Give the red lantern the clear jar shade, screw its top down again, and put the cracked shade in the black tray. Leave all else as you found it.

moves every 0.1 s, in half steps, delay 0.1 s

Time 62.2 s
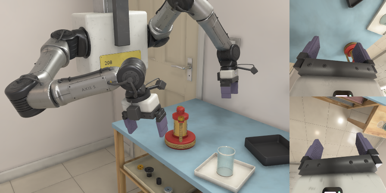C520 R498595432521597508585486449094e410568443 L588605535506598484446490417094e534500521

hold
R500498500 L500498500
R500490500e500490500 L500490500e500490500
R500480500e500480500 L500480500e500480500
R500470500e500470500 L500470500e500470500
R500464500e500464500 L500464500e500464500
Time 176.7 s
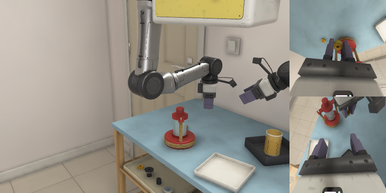C520 R591594501430557542551500586066e645559403 L564614532500600500484500401023e498574485

L427452443499480502500e446476431
L413478432e422466427
L410494429e406454428
L410500429500498500500e402444428
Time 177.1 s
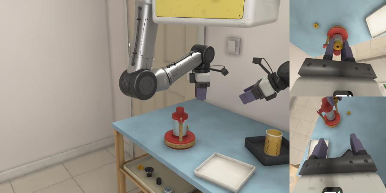C520 R591594501430557542551500586066e645559403 L551602522500600500499500400023e488569472

L416508435e410440435
L430518446e425444447
L453528465e450458468
L479536482e477480488
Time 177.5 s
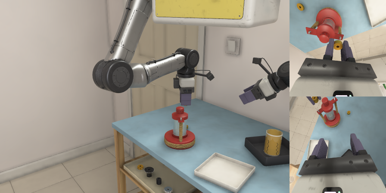C520 R591594501430557542551500586066e645559403 L534604509500600500500500400023e470558459

L495532496
hold
hold
hold
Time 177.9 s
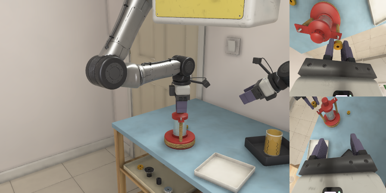C520 R591594501430558542551500586066e645559403 L532610507500600500500500400023e467555457

hold
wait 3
L500510500
L500520500
L498524499
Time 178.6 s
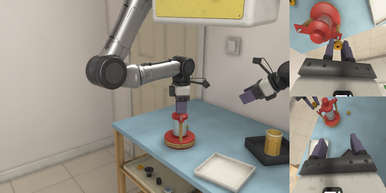C520 R591594501430558542551500586066e645559403 L531611507500600500500500400023e467555457

L500522500
L500520500
L500518500
hold
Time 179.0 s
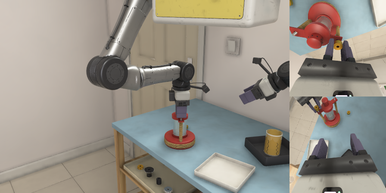C520 R591594501430558542551500586066e645559403 L531616507500600500500500400023e468556457

hold
hold
L501506498
L501510498500508500500
L502508501500546500500e465506552
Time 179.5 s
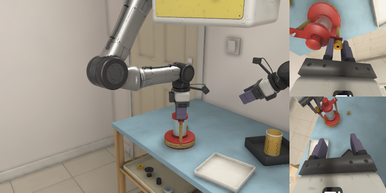C520 R591594501430558542551500586066e645559403 L531617507500600500500500400023e468556457

L502502501500588500500e439508597
L501502503500612500500
L499502502500618500500
L500502500500618500500e455498631
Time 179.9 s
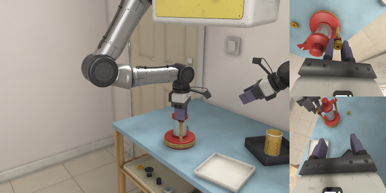C520 R591594502430557542551500586066e645559403 L531617507500600500451500413023e458557473

L500502500500618500500
L500502500500618500500
L498502499500618500500
L498502499500618500500e500488616
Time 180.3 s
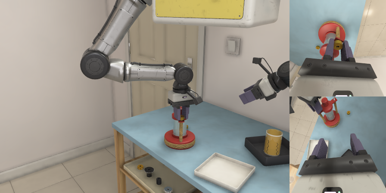C520 R591594502430557542551500586066e645559403 L532617507500600500402500478023e452556499

L498502499500618500500
L498502499500618500500
L498502499500618500500
L497502501500618500500
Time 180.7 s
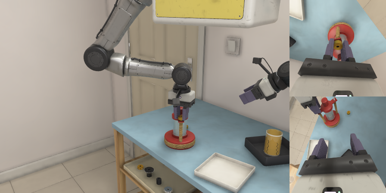C520 R591594501430558542551500586066e645559403 L532618507500600500418500557023e453554520

L497502501500618500500
L497502501500618500500
L499502502500618500500
L499502504500618500500
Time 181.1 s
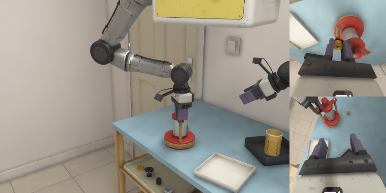C520 R591594501430558542551500586066e645559403 L532618506500600500488500599023e458551535

L499502504500618500500e534484560
L499502504500618500500
L501502504500618500500
L501502504500618500500
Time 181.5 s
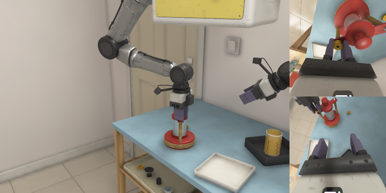C520 R591594501430558542551500586066e645559403 L531618506500600500565500576023e464548547

L501502504500618500500
L501502504501618498500
L502502505501618498500
L502502505500616500500
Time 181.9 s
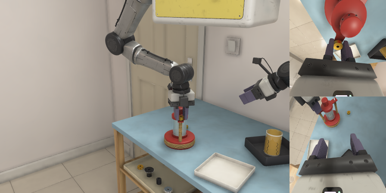C520 R591594501430558542551500586066e645559403 L531618506500600500600500502023e471545555

L502502505501616498500
L502502505501618498500
L503502503501618498500e554484540
L503502503501618498500
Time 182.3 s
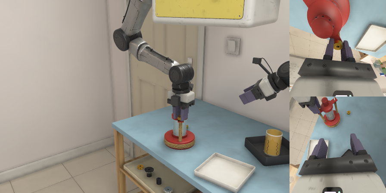C520 R591594501430558542551500586066e645559403 L531618506500600500569500428023e479543563

L503502503501612498500
L503502503501576498500
L504502501501534498500
L504502501500510500500
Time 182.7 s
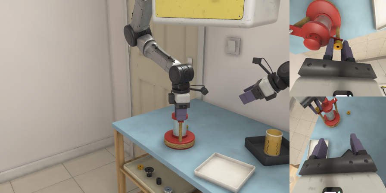C520 R591594501430558542551500586066e645559403 L531618507500600500504500400023e489539569

hold
hold
L504502501501500498512
hold
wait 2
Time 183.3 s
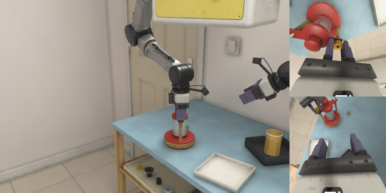C520 R591594501430557542551500586066e645559403 L531618507500600500499500400023e490539569

hold
hold
L500500500500492500500
L500500500500454500500
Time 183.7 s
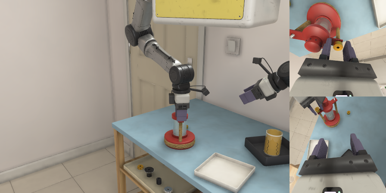C520 R591594501430558542551500586066e645559403 L531618507500600500499500400035e490539569

L500500500500410500500
L501498498500388500500
L500498500500384500500
L502498501500384500500
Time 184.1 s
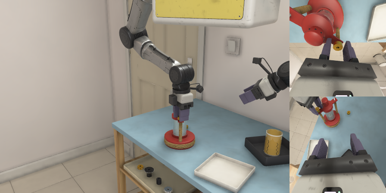C520 R591594501430557542551500586066e645559403 L531618507500600500550500413035e483542565

L500500500500384500500
L500500500500384500500
L500500500500384500500
L500500500500384500500
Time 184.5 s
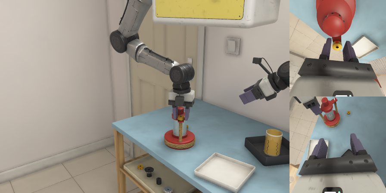C520 R591594501430558542551500586066e645559403 L532618507500600500598500478035e474545558

L500500500500382500500
L501500498500382500500
L500500500500384500500
L500500500500384500500
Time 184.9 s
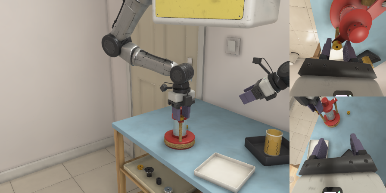C520 R591594501430557542551500586066e645559403 L532618507500600500581500558035e466547549

L500500500502384501500e473510455
L501500498502384501500
L502500501500384500500
L500500500500384500500
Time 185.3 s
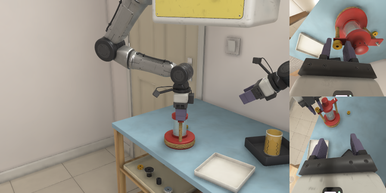C520 R591594501430558542551500586066e645559403 L532617507500600500512500599035e460550539

L500500500500384500500
L501500498500384500500
L500500500500384500500
L500500500502384501500e482514416
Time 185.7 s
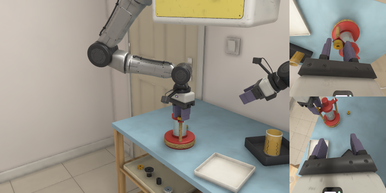C520 R591594501430557542551500586066e645559403 L532618507500600499434500576035e454553525

L500500500502384501500
L500500500500384500500
L499500497500384500500
L500500500502384501500e510510385
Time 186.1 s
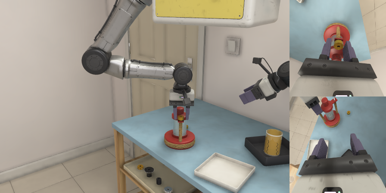C520 R591594501430557542551500586066e645559403 L532617507500600499400500502035e452555506

L500500500502384501500
L502500501502384501500
L501500498500384500500e545500376
L503500499500384500500
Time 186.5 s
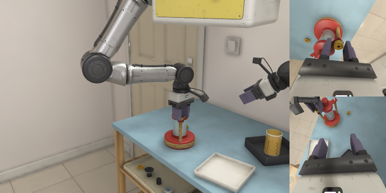C520 R591594502430557542551500586066e645559404 L532617507500600500431500427035e456557481

L502500501502392501500e564494389
L501500498502428501500
L500500500502468501500
hold
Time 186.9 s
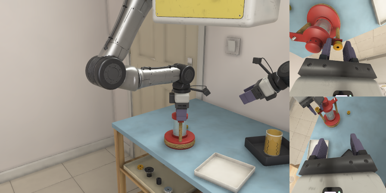C520 R591594501430558542551500586066e645559404 L532618506500600499496499400035e467556460

hold
L502500501500500500500
hold
L500500500500500500492
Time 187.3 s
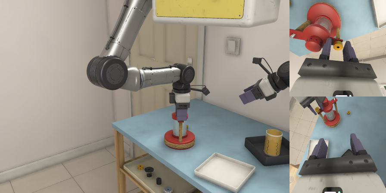C520 R591594501430558542551500586066e645559403 L532618507500600500500500400035e468556459

hold
hold
hold
L500500500500500500492
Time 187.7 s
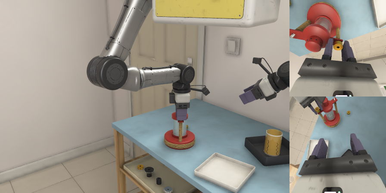C520 R591594501430558542551500586066e645559403 L532618507500600500500500400027e468556459

hold
L499500502500500500492
hold
L500500500500508500500
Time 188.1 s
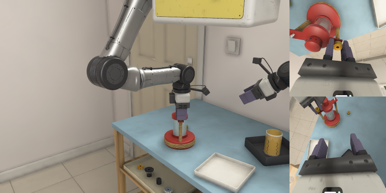C520 R591594501430558542551500586066e645559403 L532618507500600500500500400023e468556458

L502500501501546498500e465504547
L502500501501588498500
L501500503500612500500e435506621
L501500503500618500500
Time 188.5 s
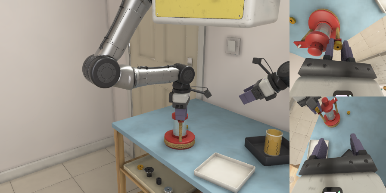C520 R591594501430557542551500586066e645559403 L532618506500600500460500408023e462557467

L499500502500618500500
L499500502500618500500e468494629
L501500503500618500500
L501500503500618500500
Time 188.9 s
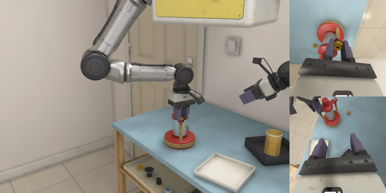C520 R591594501430558542551500586066e645559403 L532618507500600500405500468023e453556493

L501500503500618500500
L501500503500618500500e509486609
L501500503500616500500
L499500502500616500500
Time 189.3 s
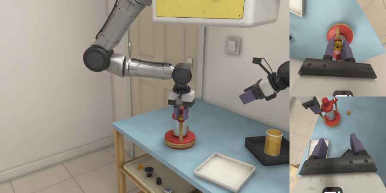C520 R591594501430558542551500586066e645559403 L532618507500600500413500549023e452554516

L500500500500618500500
L500500500500618500500
L502500501500618500500
L502500501500616500500
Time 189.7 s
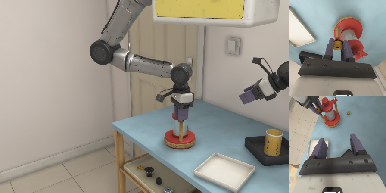C520 R591594502430558542551500586066e645559403 L532618507500600500478500597023e457551533

L500500500500616500500
L501500498500616500500
L501500498500618500500
L501500498500618500500e537488551
